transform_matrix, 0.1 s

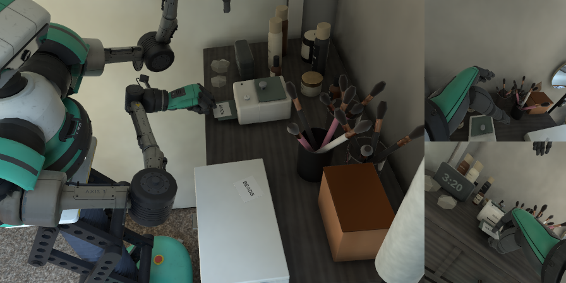R 408 179 32, 57 9 -82, 80 13 58, 4, tips 15 33 124, 16 60 125, 6 44 75, -10 40 66, -21 39 60. L 538 185 352, 28 -75 -60, -96 -19 -22, 96, tips 15 12 123, 21 -106 124, 4 -106 125, -13 -107 122, -28 -104 102. Camera 464 -636 756, -5 68 -73, 99 -3 -10
right matrix: -0.160 0.804 0.572 0.408 0.987 0.133 0.088 0.179 -0.006 0.579 -0.815 0.032; gripper: 0.004; thumb: 0.015 0.033 0.124; index: 0.016 0.060 0.125; middle: 0.006 0.044 0.075; ring: -0.010 0.040 0.066; little: -0.021 0.039 0.060
left matrix: -0.054 -0.957 0.284 0.538 -0.636 -0.187 -0.748 0.185 0.770 -0.221 -0.599 0.352; gripper: 0.096; thumb: 0.015 0.012 0.123; index: 0.021 -0.106 0.124; middle: 0.004 -0.106 0.125; ring: -0.013 -0.107 0.122; little: -0.028 -0.104 0.102

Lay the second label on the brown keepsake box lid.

right matrix: -0.161 0.804 0.572 0.409 0.987 0.134 0.088 0.179 -0.006 0.579 -0.815 0.032; gripper: 0.005; index: 0.015 0.061 0.125; middle: 0.005 0.044 0.074; ring: -0.010 0.040 0.067
left matrix: -0.054 -0.957 0.285 0.537 -0.636 -0.187 -0.749 0.185 0.770 -0.222 -0.599 0.352
